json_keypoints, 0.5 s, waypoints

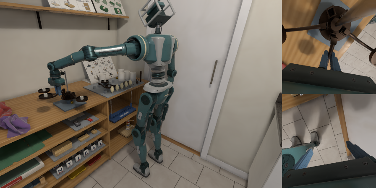R 83 -329 482, 0 0 -100, 0 -100 0, 110. L 415 657 933, 1 0 -100, -93 -38 -1, 10. Base. Camera -727 1040 1421, 60 -69 -41, -74 -67 5
{"right": {"points": [82.4, -328.9, 602.0, 82.5, -264.2, 481.8, 83.0, -394.2, 482.2]}, "left": {"points": [413.4, 657.3, 1053.2, 400.7, 651.2, 933.1, 428.4, 662.5, 933.3]}, "base": [0.0, 0.0, 0.000]}

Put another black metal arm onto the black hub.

{"right": {"points": [82.3, -329.0, 602.0, 82.5, -264.3, 481.8, 83.0, -394.3, 482.1]}, "left": {"points": [412.2, 657.0, 1040.5, 403.9, 653.2, 920.5, 422.4, 660.7, 920.6]}, "base": [0.0, 0.1, 0.000]}
